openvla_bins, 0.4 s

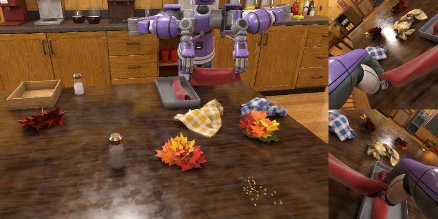R 127 -200 1296, 0 90 44, -2 44 -90, 0, tips 16 43 122, 21 57 126, 4 55 125, -12 50 122. L 367 -197 1290, 1 90 44, 2 -44 90, 0, tips 17 -46 122, 20 -61 126, 4 -58 124, -13 -54 122. Base. Camera 1258, 0 -90 -44

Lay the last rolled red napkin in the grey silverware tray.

128 128 128 128 128 128 0 128 128 128 128 128 128 128 128 128 128 128 128 128 128 128 128 128 128 0 128 128 128 128 128 128 128 128 128 128 128 128 129 130 125
